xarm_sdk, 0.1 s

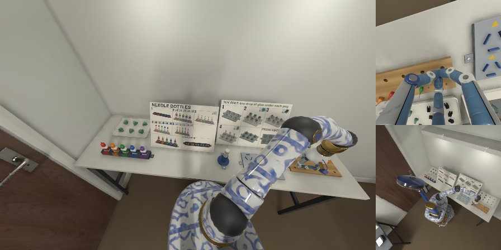R 201 -561 835, 1 2 -100, 89 46 2, 1, tips 0 -6 145, 9 4 145, -8 5 145. Base. Camera 19 136 1507, 67 -14 -73, -20 -98 0
arm.set_servo_cartesian([201.3, -560.7, 834.5, 179.0, -0.6, 117.3])
arm.set_gripper_position(5)
arm.move_thumb(0.0, -5.6, 145.3)
arm.move_index(9.2, 4.4, 145.2)
arm.move_middle(-8.0, 4.9, 145.1)
base.move(0.0, 0.0, 0.0)

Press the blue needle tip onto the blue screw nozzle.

arm.set_servo_cartesian([201.1, -561.1, 834.2, 179.0, -0.6, 117.3])
arm.set_gripper_position(0)
arm.move_thumb(0.0, -2.0, 143.8)
arm.move_index(1.2, 2.4, 141.2)
arm.move_middle(-1.2, 3.5, 142.1)
